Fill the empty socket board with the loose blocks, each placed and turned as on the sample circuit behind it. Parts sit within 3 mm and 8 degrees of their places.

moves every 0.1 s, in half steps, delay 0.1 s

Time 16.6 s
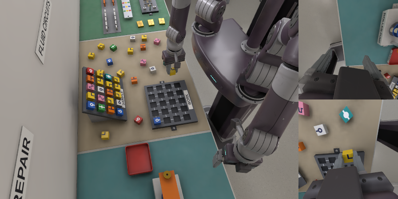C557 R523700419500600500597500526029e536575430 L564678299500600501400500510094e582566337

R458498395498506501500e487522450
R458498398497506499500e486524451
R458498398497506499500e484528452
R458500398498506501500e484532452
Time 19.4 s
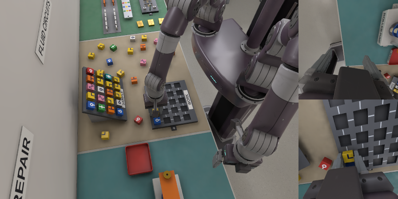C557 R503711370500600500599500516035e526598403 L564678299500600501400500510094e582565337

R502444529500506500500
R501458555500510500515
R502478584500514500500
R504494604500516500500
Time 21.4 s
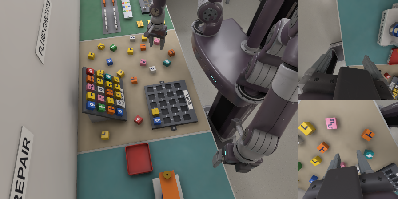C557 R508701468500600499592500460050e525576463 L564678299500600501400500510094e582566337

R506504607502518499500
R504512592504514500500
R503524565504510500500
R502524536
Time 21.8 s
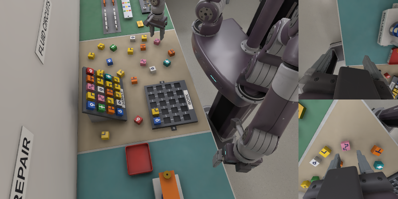C557 R509703488500600499586500450050e527578476 L564678299500600501400500510094e582566337

R502512515
hold
hold
R503500501500500500500
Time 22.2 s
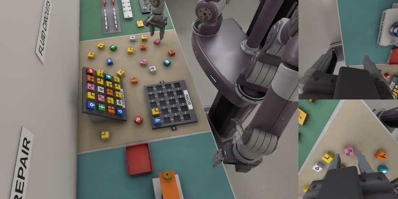C557 R509705491500600500586500449050e525581480 L564678299500600501400500510094e582566337

R501500502
R500512500500500500492
R501530497500496500500
R502542496
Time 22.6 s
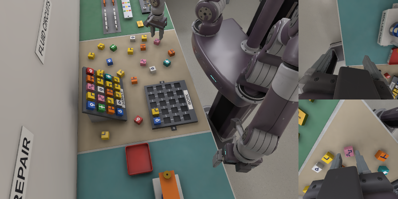C557 R509707490500600500586500449042e524582480 L564678299500600501400500510094e582566337

R501538497
R502526499500498500500
R500510500
hold
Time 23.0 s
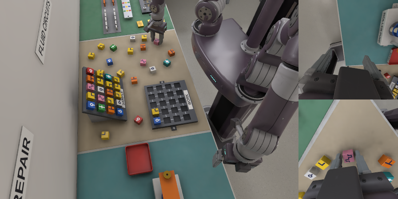C557 R509714490500600500587499451042e520588483 L564678299500600501400500510094e582566337

hold
R503498501500500500460
R503500501500500500460
R500500500500500500471
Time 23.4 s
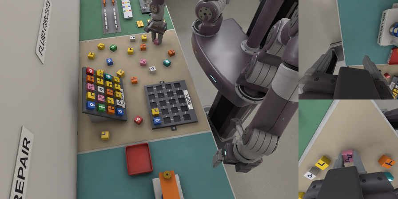C557 R509714490500600500587500451029e519589483 L564678299500600501400500510094e582566337

hold
R500484500
R503458501
R501440490
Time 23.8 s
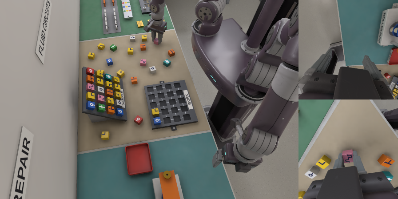C557 R509712490500600500587500451029e520588483 L564678299500600501400500510094e582566337

R501438474500496500500
R497448446500490500500
R495468418500486500500
R493484398497482499500
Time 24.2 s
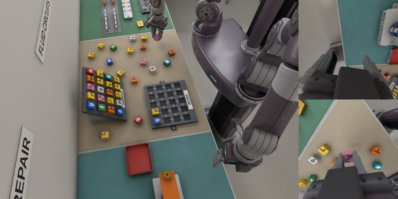C557 R508701482500600501589500455029e527578475 L564678299500600500400500510094e582566337

R493494391497480499500
R492498389497480499500
R494500388498480501500
R494500388497480502500
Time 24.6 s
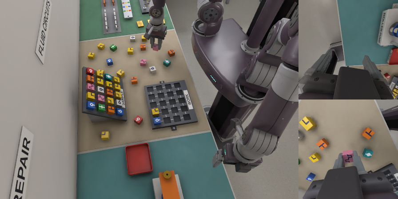C557 R507700460500600501595500468029e526575460 L564678299500600500400500510094e582565337

R495498390496482500500
R495498390497482499500
R495500390497480499500
R495500390497480499500
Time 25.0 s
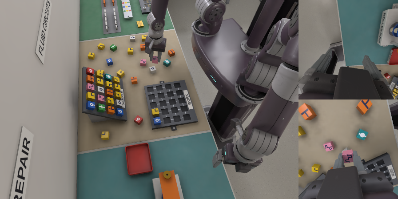C557 R505700438500600501598500481029e525576445 L564678299500600500400500510094e582565337

R495498390497480499500
R496498392497480499500
R495500390497480499500
R495500390496482500500
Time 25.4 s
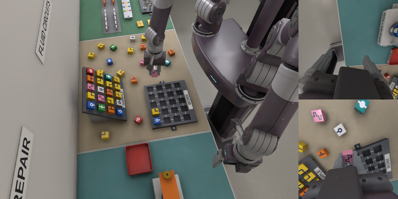C557 R503700415500600501600500495029e526578432 L564678299500600501400500510094e582565337

R495498390496482500500
R494500393497480499500
R494506397497480499500
R497514414497484499500
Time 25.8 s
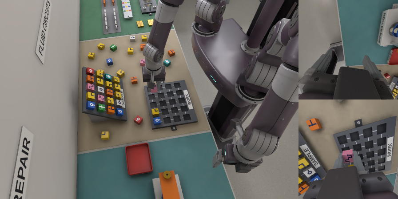C557 R502700393500600501600500509029e527582419 L564678299500600501400500510094e582565337

R499524441498490501500
R499524466498494501500
hold
hold
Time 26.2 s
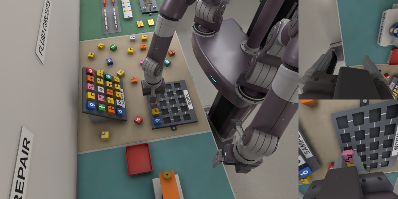C557 R501704381500600500599500516029e526589411 L564678299500600501400500510094e582565337

hold
hold
R502518503
R503536505
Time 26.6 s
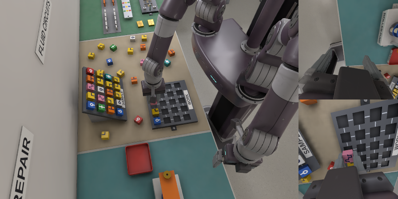C557 R501704381500600500599500516029e526589411 L564678299500600501400500510094e582565337

R502536503
R501522502
R502514503
R502512503
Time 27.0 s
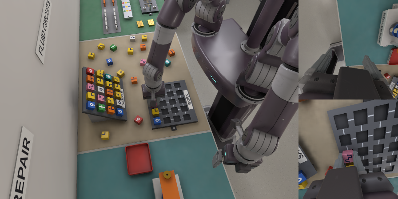C557 R501711382500600500599500516029e524594408 L564678299500600501400500510094e582565337

R501508502
R501502502
hold
hold
R501502502500500500510
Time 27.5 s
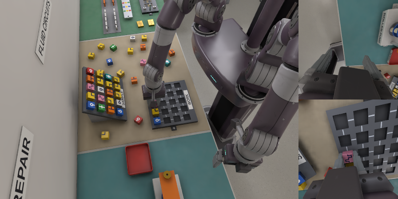C557 R501712382500600500599500516029e524595408 L564678299500600501400500510094e582566337

R501502502500500500506
hold
hold
R502484503
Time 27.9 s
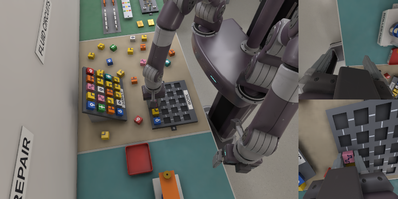C557 R501713382500600500599500516035e524595408 L564678299500600501400500510094e582566337

R502460503
R500444512
R498444529
R495460556500502500515
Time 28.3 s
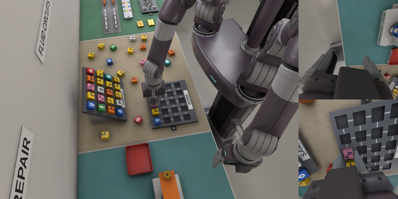C557 R501706382500600500599500516035e526590411 L564678299500600501400500510094e582565337

R489478585
R486494605500502500500
R486500612
R487500614502502499500
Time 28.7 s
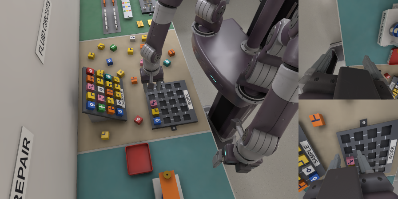C557 R499701398500600499599500514050e525583421 L564678299500600501400500510094e582566337

R487500611
R486500612503504501500
R486500612
R486500612
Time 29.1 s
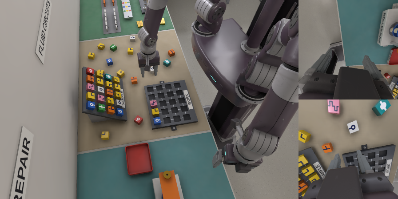C557 R496701420500600499599500513050e522580434 L564678299500600501400500510094e582566337

R486500612502502499500
R486500612
R487500611503502501500
R487500611503504501500
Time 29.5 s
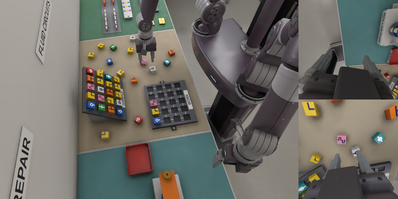C557 R493701443501600499599499511050e519579448 L564678299500600501400500510094e582566337

R487500611
R487502611503502501500
R486504609503502501500
R488512592
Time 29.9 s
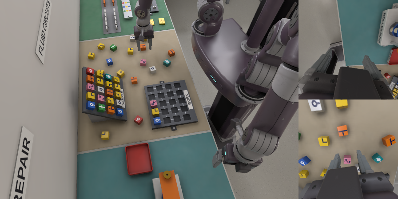C557 R491701465500600499600500509050e518580462 L564678299500600501400500510094e582566337

R492524562
R497524534
R499512514
hold
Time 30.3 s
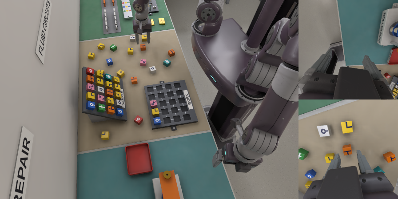C557 R489705479501600499600500509050e515584471 L564678299500600501400500510094e582566337

hold
hold
R499520498500500500492
R496542498
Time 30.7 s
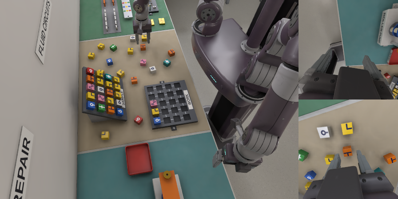C557 R489705480500600500600500508050e515584471 L564678299500600501400500510094e582566337

R499544498
R500534500501498502500
R503518501
hold
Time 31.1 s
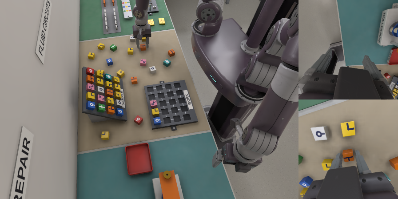C557 R488714479500600500600500509042e510591472 L564678299500600501400500510094e582566337

hold
R502498499500500500460
R500498500500500500460
R500498500500500500460
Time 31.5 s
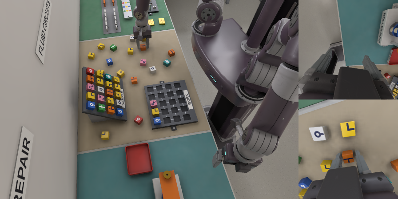C557 R488714479500600500600500509042e510591472 L564678299500600501400500510094e582566337

R503498501500500500490
R503498501500500500490
R501498502500500500490
hold
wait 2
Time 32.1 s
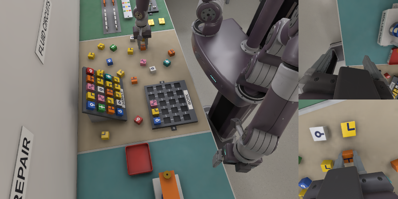C557 R488714480500600500600500509029e510591472 L564678299500600501400500510094e582566337

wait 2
R502472499
R502446496
R504434479498490501500
R509440456500476500500
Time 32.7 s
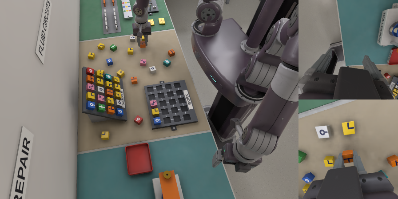C557 R488707479500600500599500510029e513587471 L564678299500600501400500510094e582566337

R513458421500458500500
R515476393499442498500
R516490378499434498500
R516496375497432499500
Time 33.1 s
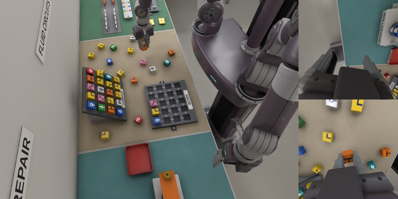C557 R491700461500600501591499542029e518579460 L564678299500600501400500510094e582566337

R520500373497430499500
R520500373497430499500
R519500372497430499500
R518500374496432500500
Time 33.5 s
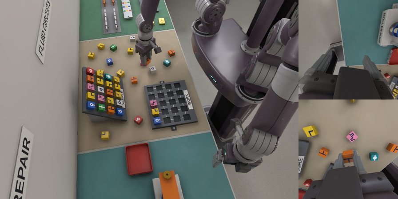C557 R494700435500600502560499580029e520579444 L564678299500600501400500510094e582565337

R518500374497432499500
R520500373497432499500
R520504378496434498500
R518508386496436498500
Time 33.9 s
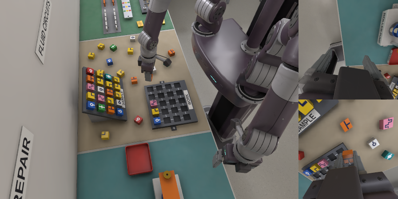C557 R497700409499600501516499599029e524581429 L564678299500600501400500510094e582565337

R513518414497452499500
R509526447498470501500
R506520474498484501500
hold
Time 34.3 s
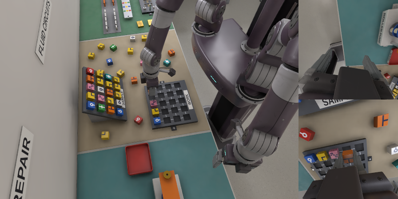C557 R499704393500600501486499599029e525586418 L564678299500600501400500510094e582565337

hold
hold
R499518503
R499536503
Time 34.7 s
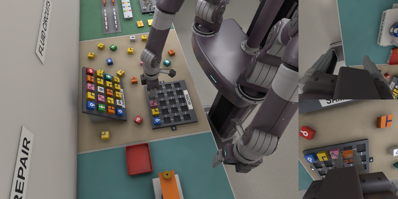C557 R499705393500600500484500599029e524587417 L564678299500600501400500510094e582565337

R499536503
R501522502
R502514503
R502512503
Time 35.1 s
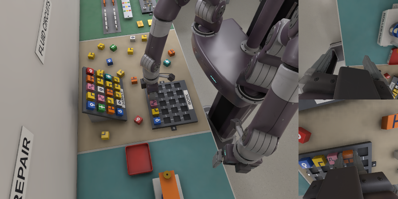C557 R499711393500600500484500599029e522591414 L564678299500600501400500510094e582566337

R501508502
R501502502
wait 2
R501502502497500499510
R501502502497500499506
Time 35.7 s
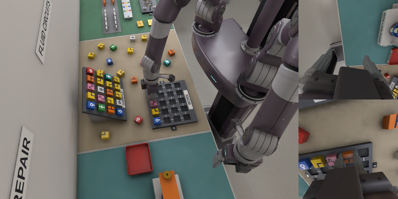C557 R499712393500600500484500599029e521593414 L564678299500600501400500510094e582566337

R499502503500500500500
hold
hold
hold
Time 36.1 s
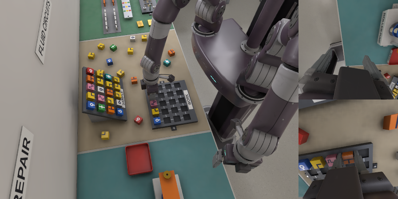C557 R499713393500600500484500599035e521593414 L564678299500600501400500510094e582566337

R501472502
R500448500500502500500
R494438485500514500500
R485448465500530500515
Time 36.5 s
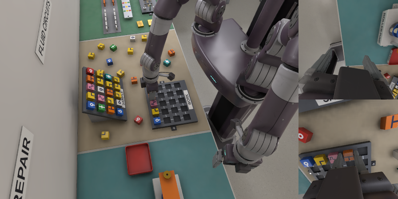C557 R499708393500600500485500599035e523589416 L564678299500600501400500510094e582565337

R466466432500552500500
R454488407499572498500
R448502396499580498500
R451508402500576500500
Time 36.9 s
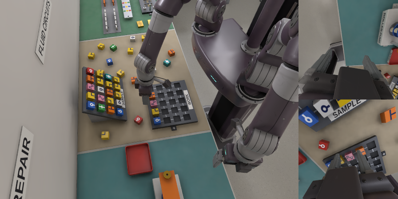C557 R492700380500600500520500598050e523590412 L564678299500600501400500510094e582565337

R464518429498558501500
R479526455498538501500
R492518482498518501500
R497506495
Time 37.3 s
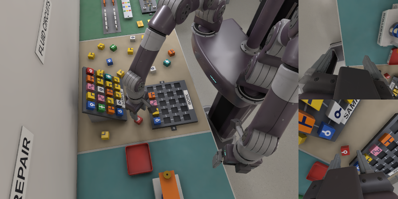C557 R484704364501600501559499581050e519602403 L564678299500600501400500510094e582565337

hold
hold
R500522500498498501492
R499544498
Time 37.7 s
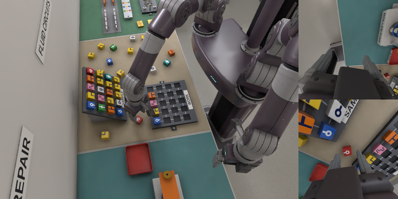C557 R483705363500600500561500579050e518603402 L564678299500600501400500510094e582565337

R500546500
R500532500
R501516502
hold
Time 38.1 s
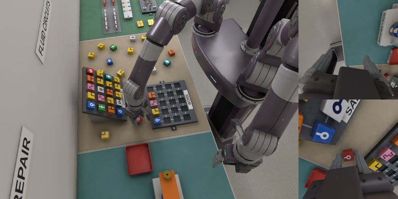C557 R483713362500600500560500580042e517609401 L564678299500600501400500510094e582565337

R501498502
R501498502500500500460
R501498502500500500460
R501498502498500501462
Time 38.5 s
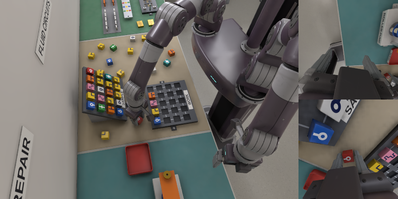C557 R483714362500600500560500580029e517610400 L564678299500600501400500510094e582565337

hold
R501494502
R501472502
R502446503
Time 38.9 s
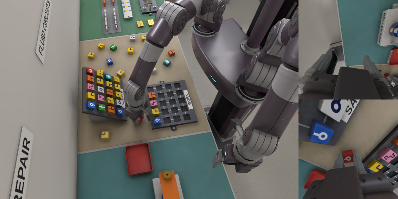C557 R483713362500600499560501580029e517609401 L564678299500600501400500510094e582565337

R506434515500494500500
R510440529502486499500
R516458548502476499500
R521478564502466499500
